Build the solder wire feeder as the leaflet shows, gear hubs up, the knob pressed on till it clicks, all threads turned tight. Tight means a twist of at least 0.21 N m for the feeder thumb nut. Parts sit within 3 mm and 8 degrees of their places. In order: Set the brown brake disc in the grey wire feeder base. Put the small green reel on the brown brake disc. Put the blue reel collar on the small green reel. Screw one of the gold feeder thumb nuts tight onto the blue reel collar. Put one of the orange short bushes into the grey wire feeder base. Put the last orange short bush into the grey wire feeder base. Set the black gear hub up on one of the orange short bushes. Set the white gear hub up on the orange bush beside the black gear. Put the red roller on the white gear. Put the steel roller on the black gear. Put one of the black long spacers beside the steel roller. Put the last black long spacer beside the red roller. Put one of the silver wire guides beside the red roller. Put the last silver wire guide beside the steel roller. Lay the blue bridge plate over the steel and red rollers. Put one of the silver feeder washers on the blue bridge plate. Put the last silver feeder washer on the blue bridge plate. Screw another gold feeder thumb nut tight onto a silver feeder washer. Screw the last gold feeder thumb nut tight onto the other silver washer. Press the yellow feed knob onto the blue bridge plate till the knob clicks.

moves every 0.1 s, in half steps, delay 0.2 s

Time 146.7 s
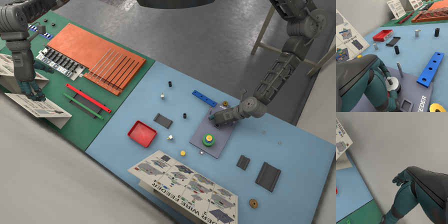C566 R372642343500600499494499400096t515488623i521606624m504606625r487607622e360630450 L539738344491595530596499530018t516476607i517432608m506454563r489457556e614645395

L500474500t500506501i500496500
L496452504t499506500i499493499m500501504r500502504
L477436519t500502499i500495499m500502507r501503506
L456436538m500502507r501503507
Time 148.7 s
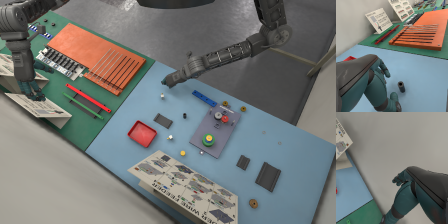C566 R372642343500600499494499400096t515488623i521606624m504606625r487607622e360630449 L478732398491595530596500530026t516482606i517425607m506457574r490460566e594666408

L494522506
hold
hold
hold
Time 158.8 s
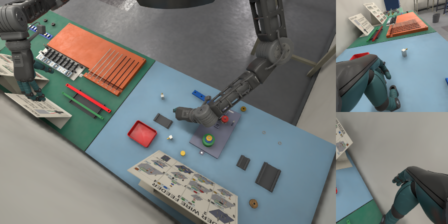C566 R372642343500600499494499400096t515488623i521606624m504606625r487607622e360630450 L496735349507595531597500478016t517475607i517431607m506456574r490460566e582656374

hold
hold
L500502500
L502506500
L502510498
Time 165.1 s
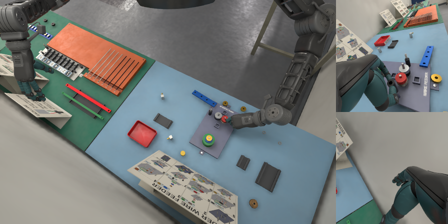C566 R372642343500600499494499400096t515488623i521606624m504606625r487607622e360630449 L556728334492596525599505512005t517468607i518441609m506455563r490456556e617640391

L500512500
L500512500
L500512500
L500512500
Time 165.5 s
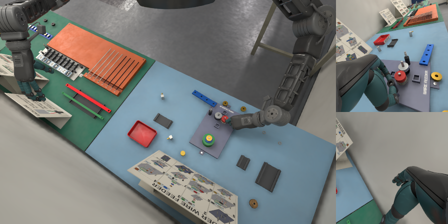C566 R372642343500600499494499400096t515488623i521606624m504606625r487607622e360630449 L556731334492596525599505512005t517468607i518441609m506455563r490456556e616641391

L500512500
L500512500
L500514500
L500514500
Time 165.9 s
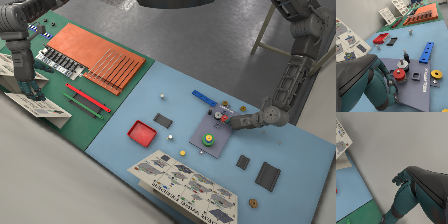C566 R372642343500600499494499400096t515488623i521606624m504606625r487607622e360630449 L556733334492596525599505512005t517468607i518441609m506455563r490456556e614642391

L500512500
L500512500
L500512500
L500512500
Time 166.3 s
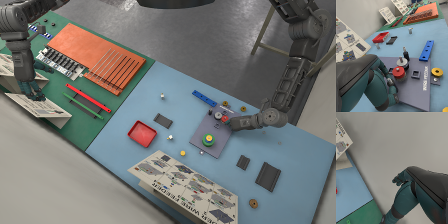C566 R372642343500600499494499400096t515488623i521606624m504606625r487607622e360630449 L556736334492596525599505512005t517468607i518441609m506455563r490456556e613644390

L500512500
L500512500
hold
hold
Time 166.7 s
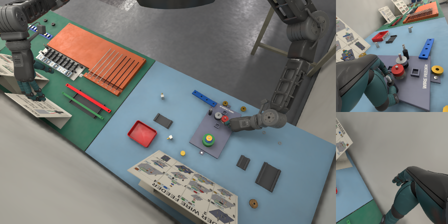C566 R372642343500600499494499400096t515488623i521606624m504606625r487607622e360630449 L556738334492596525599505512005t517468607i518441609m506455563r490456556e612645390

hold
Lt500496498i501506497
L500502500t500500501i500501500
Lt500502500i500498500
L500496500t500505501i500496500
L500474502t499507498i499491499m500501503r500501502
L498446502t499507499m500501507r500501505
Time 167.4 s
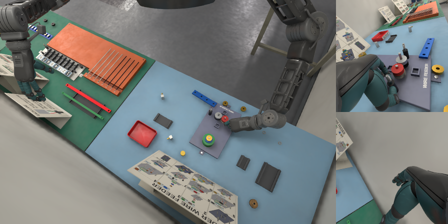C566 R372642343500600499494499400096t515488623i521606624m504606625r487607622e360630449 L556738333492596525599505512008t518470607i518438609m506455563r490456556e612645390

L482426509496500500500t499502500i499496500m500502507r500501505e537456512
L459422520494500500500m500500506r500501505
L426442536494500498500t500498500m500500505r500501505
L404470547494500498500r500502504
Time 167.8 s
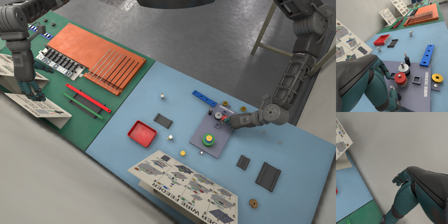C566 R372642343500600499494499400096t515488623i521606624m504606625r487607622e360630450 L551724336493597522599504512016t517475607i517432608m506457571r490458562e618638392

L389492553492500498500r500501503
L389500555492498500500i500500499
L391506555492498500500
L391508553492500498500
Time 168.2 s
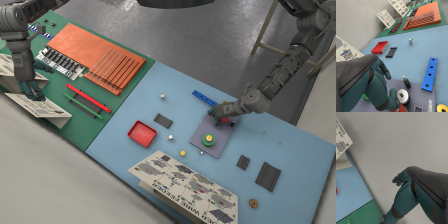C566 R372642343500600499494499400096t515488623i521606624m504606625r487607622e360630450 L532722345495598518599503512015t517474606i517432608m506457574r490460566e618639393

L391510553492500498500
L391508553492500498500e457542486
L391508553492498498500
L391508553492498498500
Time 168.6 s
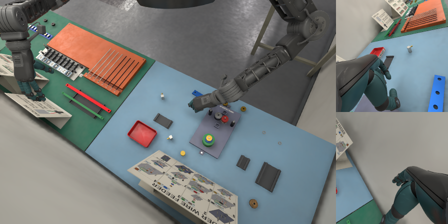C566 R372642343500600499494499400096t515488623i521606624m504606625r487607622e360630450 L510723356496599513599502513015t517474606i517432607m506457574r490459566e611647391

L391510553492500500500
L391512555492500498500
L393516553490500498500
L395522551490498498500
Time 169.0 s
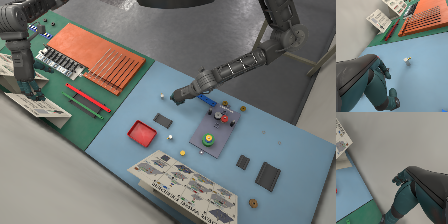C566 R372642343500600499494499400096t515488623i521606624m504606625r487607622e360630450 L489725367498600507599501513015t517474606i517432607m506457574r490459566e597658391

L410530546492500498500
L426534536494500498500
L453536524494500500500
L473536515496500500500
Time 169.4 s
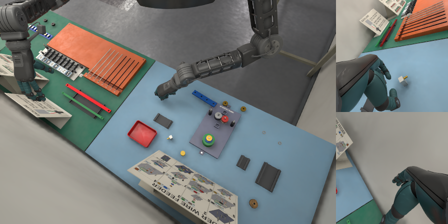C566 R372642343500600499494499400096t515488623i521606624m504606625r487607622e360630450 L470731376500600502599500513015t517474606i517432607m506457574r490459566e581668395

L492524506
hold
hold
hold
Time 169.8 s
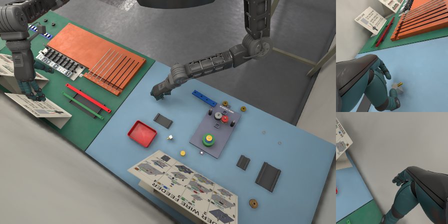C566 R372642343500600499494499400096t515488623i521606624m504606625r487607622e360630450 L466735378500600500599500513015t517474606i517432607m506457574r490459566e577670397

hold
L500502500
L500506500500498500500
L500510500
L500512500
L500512500
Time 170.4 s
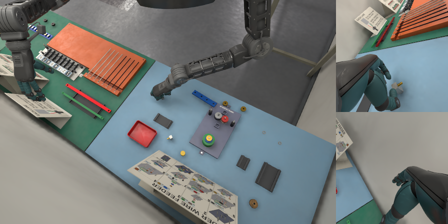C566 R372642343500600499494499400096t515488623i521606624m504606625r487607622e360630450 L466736378500600500599500514015t517474606i517432607m506457574r490459566e577670398

L500512502
L500512502
L500512500
L500512500
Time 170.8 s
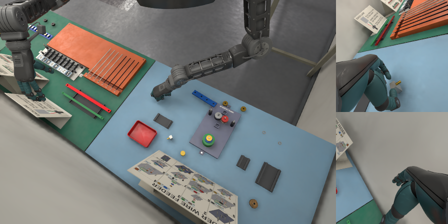C566 R372642343500600499494499400096t515488623i521606624m504606625r487607622e360630450 L466739378500600500599500514015t517474606i517432607m506457574r490459566e577670398

L500508500
hold
hold
Lt501496500i501504500
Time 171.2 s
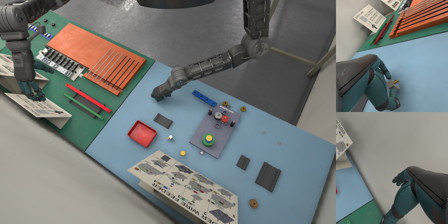C566 R372642343500600499494499400096t515488623i521606624m504606625r487607622e360630450 L466740378500600500599500514015t517474606i517432607m506457574r490459566e576671398

hold
Lt500496500i500505500
Li500505500
Lt500498500i500505500
Lt500498500i500505500
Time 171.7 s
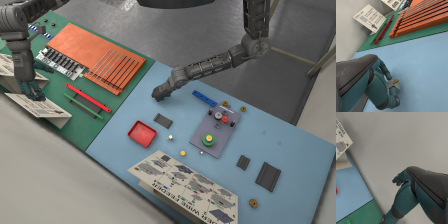C566 R372642343500600499494499400096t515488623i521606624m504606625r487607622e360630450 L466740378500600500599500514008t517470606i518436607m506457574r490459566e576671398

Lt500497500i500505500
Lt500500499i500501499
Lt501496497i501504497m500500498r500500498
Lt501491495i502508495m500500497r500500497
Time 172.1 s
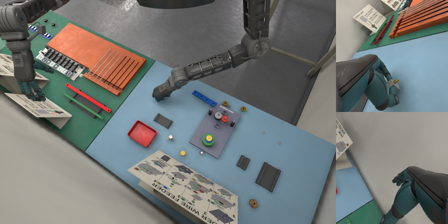C566 R372642343500600499494499400096t515488623i521606624m504606625r487607622e360630450 L466740378500600500599500514005t517468607i518441608m506457574r490459566e576671398

L502498498t501490496i502509495m500500497
L512486493500504500500t501490496i502511495m500500497r500500497
L527472483500510500500m500500497r500500497
L552466466500518500500m500500497
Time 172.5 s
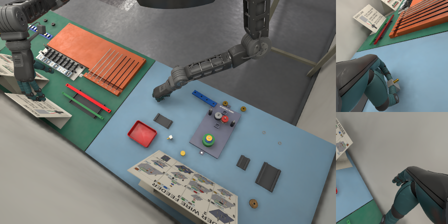C566 R372642343500600499494499400096t515488623i521606624m504606625r487607622e360630450 L467740378500600500599500514004t518467606i519440607m506457571r490459563e577670397

L577470450500524500500m500500497r500500497
L593478440500526500500
L597486437500528500500m500500497r500499497
L597490439502528500500
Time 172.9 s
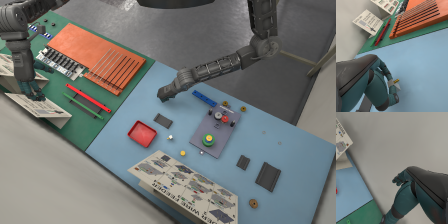C566 R372642343500600499494499400096t515488623i521606624m504606625r487607622e360630450 L478734370500600500600500501004t518467606i519441608m506457567r490459559e589661388

L597490437502528500500
L599490439502528498500m500499498r500499499
L597492439500528498500
L597492439500528500500
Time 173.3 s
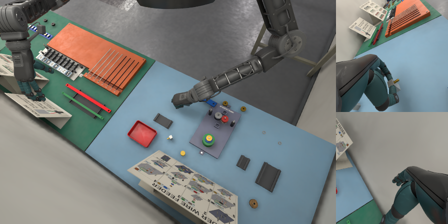C566 R372642343500600499494499400096t515488623i521606624m504606625r487607622e360630450 L498732357500600500598500481004t518467606i519441608m507457564r490458557e600650381

L597490439500528500500
L597492441500526500500
L595496443502526500500
L585502448502524500500
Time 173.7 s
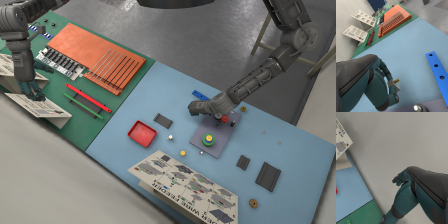C566 R372642343500600499494499400096t515488623i521606624m504606625r487607622e360630450 L518730345500600500593500463004t518467606i519441608m506456563r490458556e605643380

L572508453500522498500
L552518466500516498500
L531524479500512498500
L512518491
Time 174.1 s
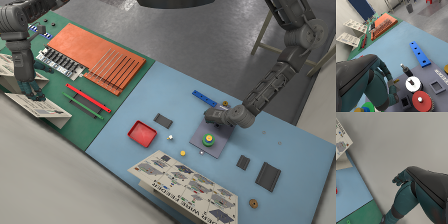C566 R372642343500600499494499400096t515488623i521606624m504606625r487607622e360630450 L535732334500600500585501448004t518467606i519441608m506456563r490458556e605642378

hold
hold
L500500500
hold
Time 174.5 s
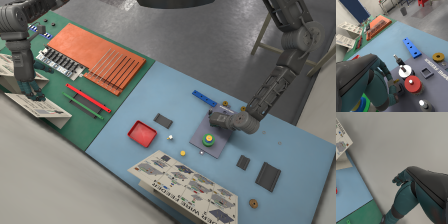C566 R372642343500600499494499400096t515488623i521606624m504606625r487607622e360630450 L537734333500600500584500445004t518467606i519441608m506456563r490458556e603643377

L500502500500500502500
L502504500500498508500
L502506500500496510500
L502510500
L500512500
L498512500
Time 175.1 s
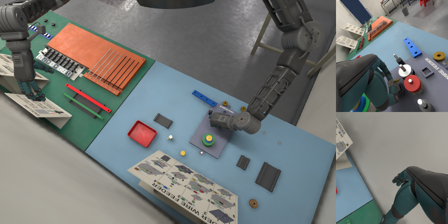C566 R372642343500600499494499400096t515488623i521606624m504606625r487607622e360630450 L537735333496600500585504447004t518467606i519441608m506456563r490458556e604644378

L500512500
L500512500
L500512500
hold
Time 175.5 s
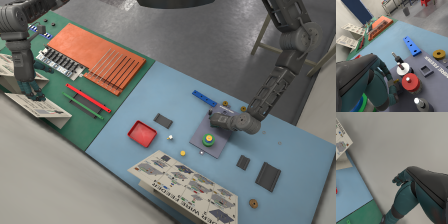C566 R372642343500600499494499400096t515488623i521606624m504606625r487607622e360630450 L537738333495600500585504447004t518467606i519441608m506456563r490458556e602645378

L500500500
hold
hold
hold
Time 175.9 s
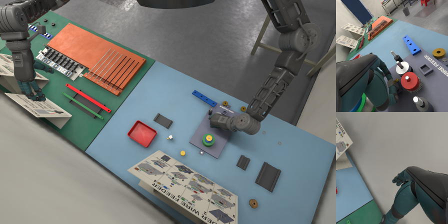C566 R372642343500600499494499400096t515488623i521606624m504606625r487607622e360630450 L537738333495600500585504447004t518467606i519441608m506456563r490458556e602645378

hold
hold
L500498502t500494498i500506497
Lt500499500i500501500
L500498500t500502500i500498500
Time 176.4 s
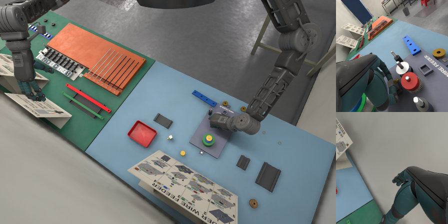C566 R372642343500600499494499400096t515488623i521606624m504606625r487607622e360630450 L537738333495600500585504447004t518467607i519441608m506456563r490458556e602645378

L500496500t500505501i500496500
L498480500500496500500t500508500i500491499m500500502r500501502
L496464500500488500500t499506500i499492499m500500506r500501505
L488462495500476500500t499502499i499496499r500501505
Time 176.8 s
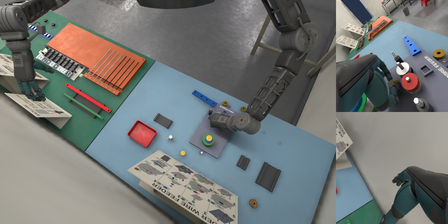C566 R372642343500600499494499400096t515488623i521606624m504606625r487607622e360630450 L537736333495600500585504448012t518472607i519436608m506456563r490458557e603645379

L480472495502466500500m500500506r500501506
L472482495502462500500m500500505r500501505
L470488495500460500500m500501505
L466492492498460500500
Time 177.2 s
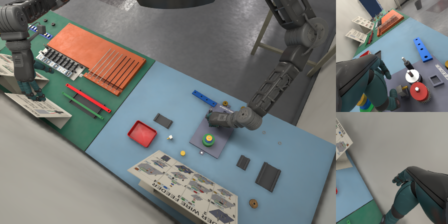C566 R372642343500600499494499400096t515488623i521606624m504606625r487607622e360630450 L532730332496600500595504470016t517475606i518432607m506456572r490460565e608642381

L466494490498460500500
L466496490500460500500
L466498492500460500500e502498500
L466498492500460502500
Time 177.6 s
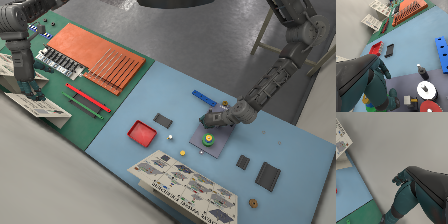C566 R372642343500600499494499400096t515488623i521606624m504606625r487607622e360630450 L527729330497600499600503494015t517474606i518432607m506457574r490460566e609643383

L466498492500460502500
L466500492500460500500
L464500494500460500500
L464500492500460500500
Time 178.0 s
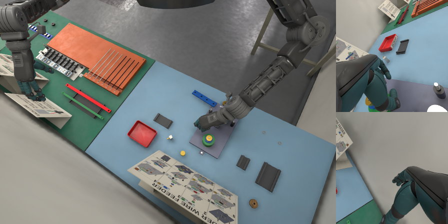C566 R372642343500600499494499400096t515488623i521606624m504606625r487607622e360630450 L520729329497600498598503522015t517474606i518432607m506457574r490460566e609643383

L466500492500458500500
L466502490500458500500
L466502490500458500500
L466502492500460500500
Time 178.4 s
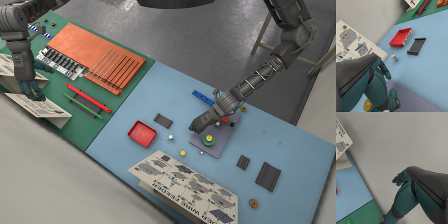C566 R372642343500600499494499400096t515488623i521606624m504606625r487607622e360630450 L513729327498600498587503548015t517474606i518432607m506457574r490460566e605649386

L466500492500460500500
L466500492500460500500
L464500490500460500500
L464502492500460498500
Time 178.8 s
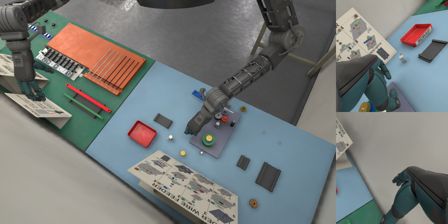C566 R372642343500600499494499400096t515488623i521606624m504606625r487607622e360630450 L506729325499600498571502571015t517474606i518432607m506457574r490460566e597658391

L466502492500460498500
L466500492500460500500
L466502490500460500500
L466502490500460500500
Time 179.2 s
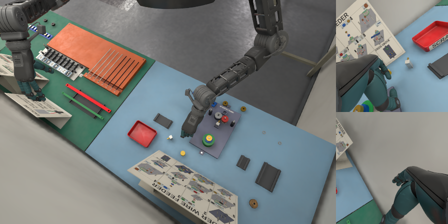C566 R372642343500600499494499400096t515488623i521606624m504606625r487607622e360630450 L498729324499600499545501589015t517474606i518432607m506457574r490460566e586666396

L464502492500460500500
L466502494500460500500e431520509
L466502492500460500500e430516505
L466504490500460498500e428512502
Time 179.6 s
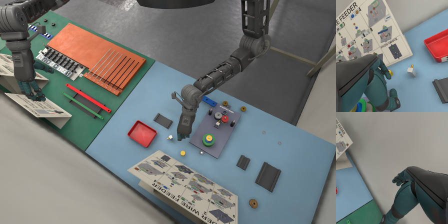C566 R372642343500600499494499400096t515488623i521606624m504606625r487607622e360630450 L491730322500600500518500598015t517474606i518432607m506457574r490460566e572672399

L466506492500460498500e426510500
L466506492500460500500e426504498
L466508490500460500500e426500496
L466510490500460500500e426496494
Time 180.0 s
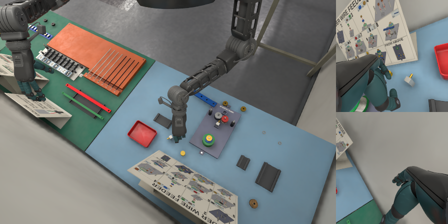C566 R372642343500600499494499400096t515488623i521606624m504606625r487607622e360630450 L486731321500600500494500600015t517474606i518432607m506457574r490460566e558674399

L468514492500460500500e435490483
L474518495500460500500e447484471
L482520495500464500500e457482470
L490514496500478500500e475488481
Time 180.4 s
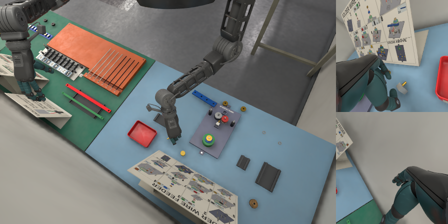C566 R372642343500600499494499400096t515488623i521606624m504606625r487607622e360630450 L479733319500600501466499594015t517474606i518432607m506457574r490460566e545672396

hold
hold
L502500500
hold
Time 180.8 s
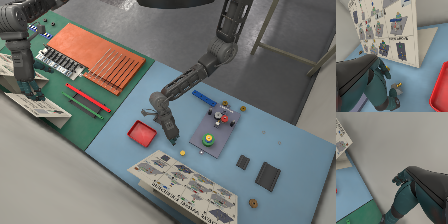C566 R372642343500600499494499400096t515488623i521606624m504606625r487607622e360630449 L478735319500600501457499590015t517474606i518432607m506457574r490460566e541670394

L500502502500498500500
L498506504e500496494
L498510504500498500500e500496490
L500512500e502496490
L500512498e500498492
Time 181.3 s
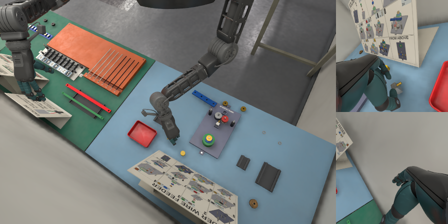C566 R372642343500600499494499400096t515488623i521606624m504606625r487607622e360630450 L478736319500600500456500590015t517474606i518432607m506457574r490460566e541670393

L500512500e500496492
L500512500e502496492
L500512500e502496492
L500512500e500498492
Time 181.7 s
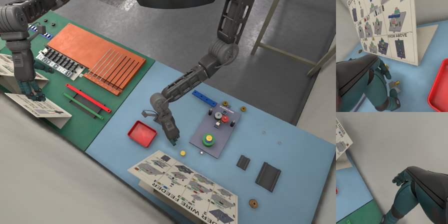C566 R372642343500600499494499400096t515488623i521606624m504606625r487607622e360630450 L478739319500600501456499590015t517474606i518432607m506457574r490460566e541669391

L500508500e500498496
L500506500e500500498
L500502500
hold
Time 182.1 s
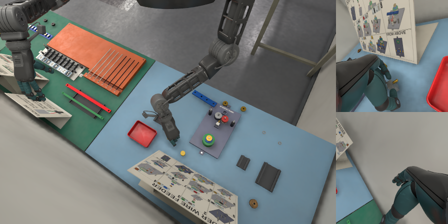C566 R372642343500600499494499400096t515488623i521606624m504606625r487607622e360630450 L478741319500600500456500590015t517474606i518432607m506457574r490460566e541669390

hold
Lt500495500i500504500
hold
Li500504500
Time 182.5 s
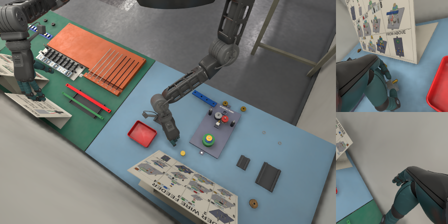C566 R372642343500600499494499400096t515488623i521606624m504606625r487607622e360630449 L478741319500600501456499590012t517472606i518434607m506457574r490460566e541669390

Li500504500
Lt500499500i500504500
Lt500498500i500505500
Lt500497500i500505500
